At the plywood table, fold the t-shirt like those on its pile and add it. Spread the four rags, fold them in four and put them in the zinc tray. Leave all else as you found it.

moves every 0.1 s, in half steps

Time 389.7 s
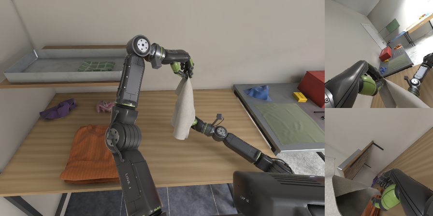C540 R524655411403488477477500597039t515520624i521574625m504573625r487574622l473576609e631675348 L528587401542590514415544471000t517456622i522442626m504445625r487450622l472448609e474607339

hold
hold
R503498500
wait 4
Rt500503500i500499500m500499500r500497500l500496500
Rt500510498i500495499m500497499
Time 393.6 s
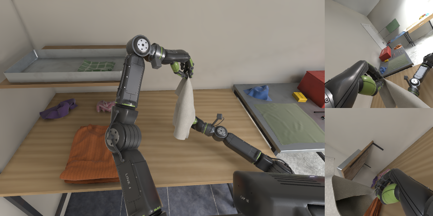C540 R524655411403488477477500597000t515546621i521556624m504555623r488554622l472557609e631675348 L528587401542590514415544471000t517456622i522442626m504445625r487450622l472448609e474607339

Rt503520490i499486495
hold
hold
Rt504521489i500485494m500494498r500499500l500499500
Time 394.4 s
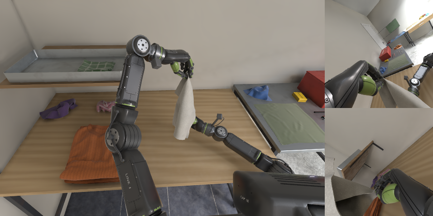C540 R524655411403488477477500597000t515546621i522555625m504554624r488552622l472554609e631675348 L528587401542590514415544471000t517456622i522442626m504445625r487450622l472448609e474607339

hold
hold
hold
hold
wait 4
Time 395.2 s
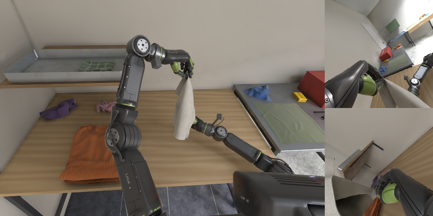C540 R524655411403488477477500597000t515546621i522555625m504554624r488551622l473553609e631675348 L528587401542590514415544471000t517456622i522442626m504445625r487450622l472448609e474607339

R514490499501500499500 L500498497
R527480500501500493500 L497500497499498501500
R543468500502502486500e555434514 L493504496500496503500
R552460501504502480500e563414513 L488508495500494503500
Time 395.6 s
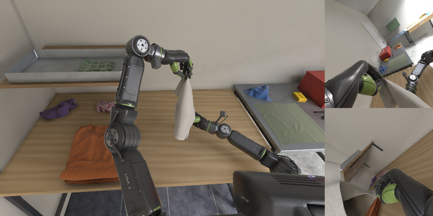C540 R529652411403494477477501597000t515546621i522555625m504554624r488551622l473553609e638668349 L527587401541590515415544470000t517456622i522442626m504445625r487450622l472448609e473607339

R554454502506500478500e560404508 L486512495499492501500
R551450503506500476500e554396502 L483514495499492501500
R550448501505502473500 L480514496499492501500
R547446499507502471500 L483514495499492501500
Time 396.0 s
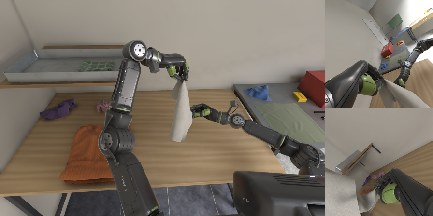C540 R540643412403512479479501598000t515546621i522555625m504554624r488551622l473553609e650646350 L524591401539591516417542465000t517456622i522442626m504445625r487450622l472448609e468611337

R547444499508502470500 L483516495500490503500
R544442499508504470500 L481518494499490504500
R541440499508504470500 L478518494497488503500
R535442497508502470500 L478518494499488501500
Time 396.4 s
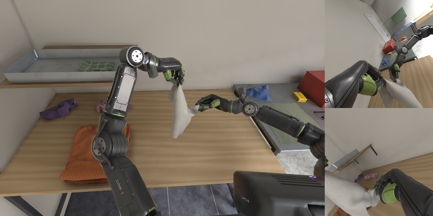C540 R550632412407534483481499598000t515547621i522556625m504554624r488551622l473553609e656625346 L519595400536592518419540457000t517456622i522442626m504445625r487450622l472448609e462614335

R532442497507504468500 L478520494499488501500
R528442496507504468500 L481520494497488503500
R527442494509504468500e489434482 L481520494497488503500
R525444496509504468500e486438482 L480520493499488504500
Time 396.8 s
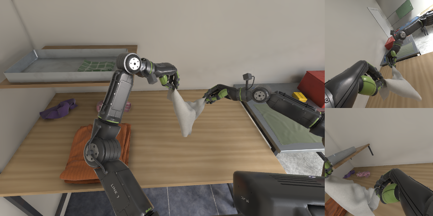C540 R557620412417555488484498599000t515547621i523556625m504554624r488551622l473553609e655611342 L515600399532593520422538450000t516456622i522442626m504445625r487450622l472448609e457617332

R524442494509504468500e482444484 L480522493499488504500
R522444496508504470500e478448486 L480522493499488501500
R521446495508504470500e475452486 L481524494499488501500
R519446493508502470500e472454486 L481520494497488503500
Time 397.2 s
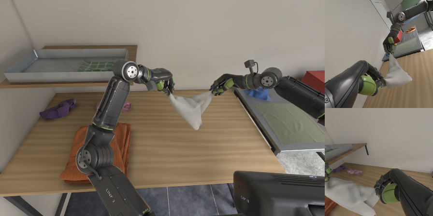C540 R562609411432573494487495599000t515547621i523556625m504554624r488551622l473553609e651599338 L510605399529593522427536442000t516456622i522442626m504445625r487450622l472448609e451621329

R517456493508502475500 L484516494497490503500
R512468495505502483500 L488510495499492501500
R507484498502502491500 L497506497
hold
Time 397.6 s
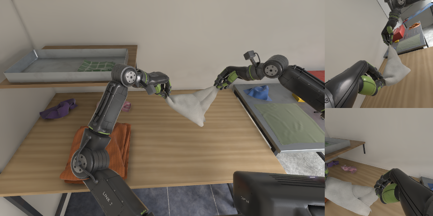C540 R565603411442582498487493599000t515547621i523556625m504554624r488551622l473553609e647593336 L507608398526594522430534438000t516456622i522442626m504445625r487450622l472448609e449622327

R501498499
R503498497500500500500
hold
hold
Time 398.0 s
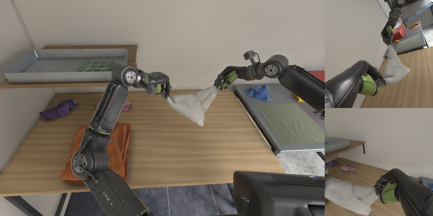C540 R565603411442582498487493599000t515547621i523556625m504554624r488551622l473553609e647593336 L507608398526594522430534438000t516456622i522442626m504445625r487450622l472448609e449622327

hold
hold
hold
L503496497
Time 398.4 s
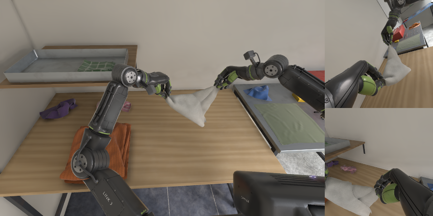C540 R565603411442582498487493599000t515547621i523556625m504554624r488551622l473553609e647593336 L507608398526594522430534438000t516456622i522442626m504445625r487450622l472448609e449622327

hold
hold
hold
hold
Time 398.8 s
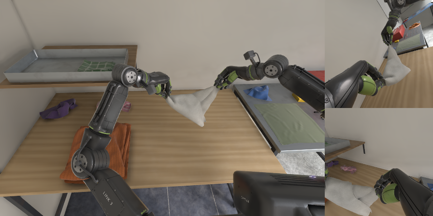C540 R565603411442582498487493599000t515547621i523556625m504554624r488551622l473553609e647593336 L508608398526594522430534438000t516456622i522442626m504445625r487450622l472448609e449622327

hold
R500496497 Lt502478489i498518493m500508497l500499500
L500496497500498503500t500489495i498510495m500503498r500496500l500495500
R501494496501500496500 L500494497t499504501i498501499m500497500r500493500l500493500
R503494497502500494500 L498492496500498503500t498511502i498497499m500494500r500493500l500491500
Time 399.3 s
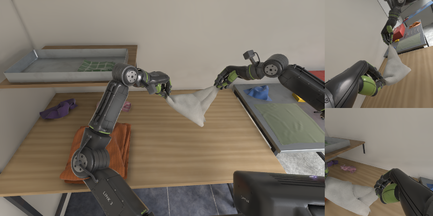C540 R565602411444583499487493599000t515547621i523556625m504554624r488551622l473553609e647593336 L507607398525594523430533437001t516458623i521442626m504442625r487445622l472443609e449621327

R503492497502500491500 L496494496499496501500t499517502i499493500m500491500r500490500l500489500
R503492497502500489500 L493494493499496501500t499512501i500494500m500495500l500493500
R502488494503502484500 L488496492499494501500t500510500i500492500m500493500r500491500l500491500
R504488493504502480500 L487496491497492500500t500504500r500493500
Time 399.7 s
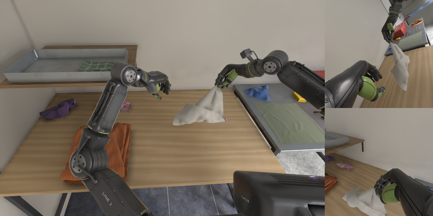C540 R566601410452588501487492599000t515547621i523556625m504554624r488551622l473553609e644590336 L505607397523595522432532434026t515474624i521434625m504434625r487434622l472431609e448621326

R504484493507502474500 L482502490491490498500t500505500i500494500m500494500r500493500l500493500
R504484493508504470500 L477508490487488494500t500504500i500495500m500495500r500494500l500495500e488498487
R504484493508504467500 L471516490484486491500
R507486493506506466500 L471520490481486488500t500503500i500498500m500498500r500497500l500498500
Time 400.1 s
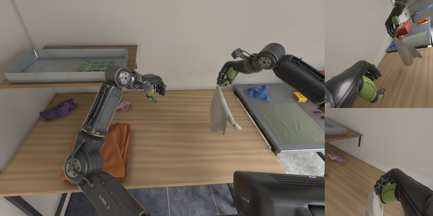C540 R568599409473596507488490599000t515547621i523556625m504554624r488551622l473553609e637585334 L500609395526595515440528425035t515478624i521428625m504428625r487427622l472425609e445621323

R507486493506506466500e454470486 L474524490479488484500i500499500m500499500
R505488494506504466500e454472486 L475524492479488484500i500499500m500499500l500499500
R504488493508504467500 L478526491478488483500i500499500m500499500
R505490491508506467500 L480528493478486483500t500501500i500499500m500499500r500499500l500499500
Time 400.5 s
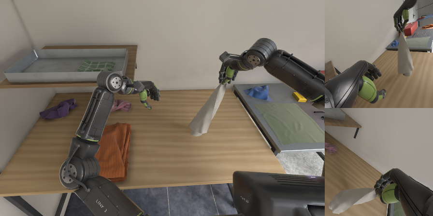C540 R569597408498599512489488599000t515547621i523556625m504554624r488551622l473553609e628579331 L495615393537593502451521416038t515480624i521427625m504427625r487426622l472424609e442624320

R507490493505506467500 L481530494479486481500i500499500m500499500
R505490491505506467500 L484532494480486480500
R505494491506506466500 L488534495480484480500
R505494491505506467500m500494498 L493536496482484478500
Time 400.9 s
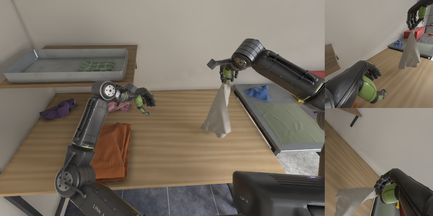C540 R571595407524596516491486599000t515547621i523556625m504554624r488551622l473553609e619576329 L492623392551586493464514408040t514480624i521426625m504426625r487425622l472424609e439630316

R505494491505506470500 L501536499483484477500
R504496493505506470500i497484493 L507538498484482475500
R504498493504506471500r500499500l500499500 L510540498487482475500
R502498491504506474500m501494497 L511540497489482474500
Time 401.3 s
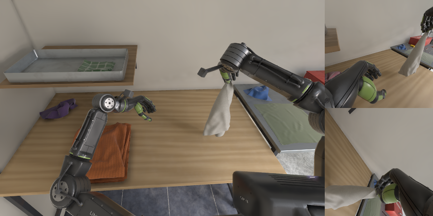C540 R572595406544588517492485599000t514547621i520557625m503553624r488551622l473553609e612575328 L493631392567574492478509403040t514480624i521426625m504426625r487425622l472424609e435636311

R502498491504504477500t504520490 L515540498490484472500e481522464
R504498493504504477500i500483493 L520540499490482472500e484522464
R505498491504506477500e477504501 L523540499491482474500
R504498493503504479500 L525540499493482472500
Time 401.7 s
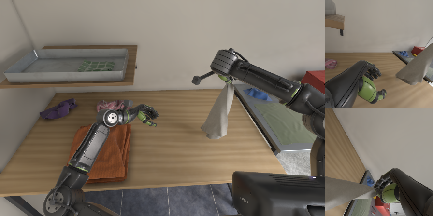C540 R573594405559579517493483598000t515548621i522557626m504554624r488550622l473552609e607574327 L498640393581558497493505400040t514480624i521426625m504426625r487425622l472424609e432641304

R504500493502504480500t503521489m501493497 L525542499493482472500
R504498493503504481500e484510509 L528540498494482473500
R502498494502504486500e489512512 L524532497496486478500
R504500496501504490500 L521522497496490483500
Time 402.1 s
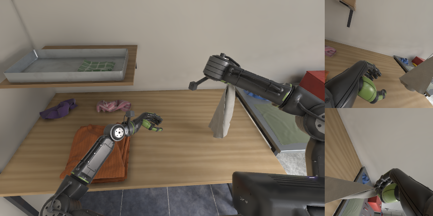C540 R573594404569571516494483598000t516548621i523557626m504554624r488550622l473552609e604576328 L503647393591542505505501400040t514480624i521426625m504426625r487425622l472424609e430646299

L511510499
R501498496
hold
hold
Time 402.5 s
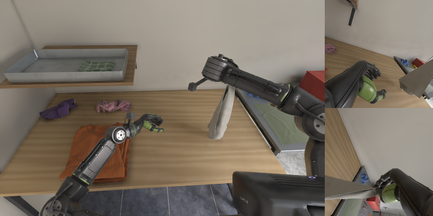C540 R573594403570570516494483598000t516548621i523557626m504554624r488550622l473552609e603576328 L504648393591540506506500400040t514480624i521426625m504426625r487425622l472424609e430646298

hold
hold
hold
L503498497
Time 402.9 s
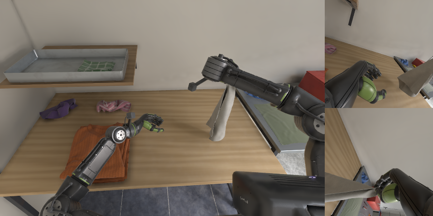C540 R573594404570570516494483598000t516548621i523557626m504554624r488550622l473552609e603576328 L504648393591541506506500400040t514480624i521426625m504426625r487425622l472424609e430646298

hold
hold
hold
hold
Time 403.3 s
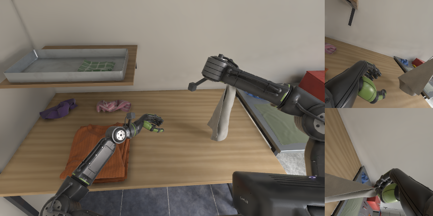C540 R573594404570570516494483598000t516548621i523557626m504554624r488550622l473552609e603576328 L504648393591541506506500400040t514480624i521426625m504426625r487425622l472424609e430646298

hold
hold
hold
hold
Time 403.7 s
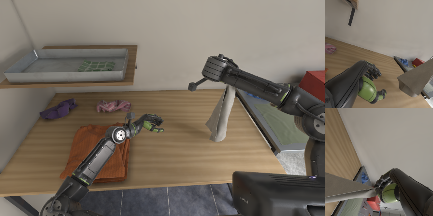C540 R573594404570570516494483598000t516548621i523557626m504554624r488550622l473552609e603576328 L504648393591541506506500400040t514480624i521426625m504426625r487425622l472424609e430646298

hold
hold
hold
hold
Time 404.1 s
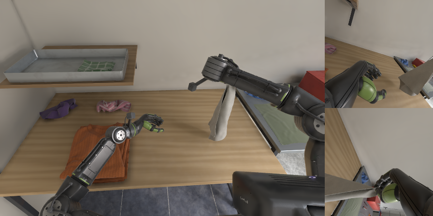C540 R573594404570570516494483598000t516548621i523557626m504554624r488550622l473552609e603576328 L504648393591541506506500400040t514480624i521426625m504426625r487425622l472424609e430646298

hold
hold
hold
hold
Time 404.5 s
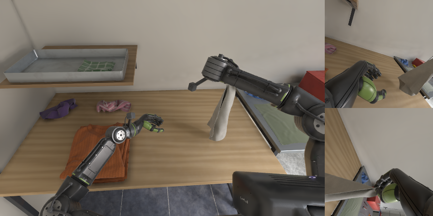C540 R573594404570570516494483598000t516548621i523557626m504554624r488550622l473552609e603576328 L504648393591541506506500400040t514480624i521426625m504426625r487425622l472424609e430646298

hold
hold
hold
hold
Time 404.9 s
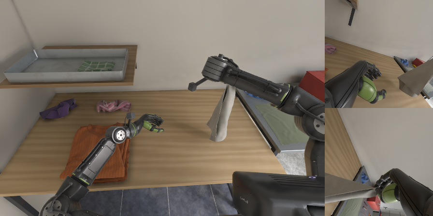C540 R573594404570570516494483598000t516548621i523557626m504554624r488550622l473552609e603576328 L504648393591541506506500400040t514480624i521426625m504426625r487425622l472424609e430646298

hold
hold
hold
hold
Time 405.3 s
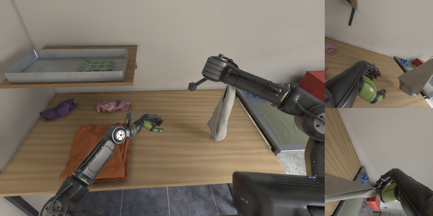C540 R573594404570570516494483598000t516548621i523557626m504554624r488550622l473552609e603576328 L504648393591541506506500400040t514480624i521426625m504426625r487425622l472424609e430646298

hold
hold
hold
hold
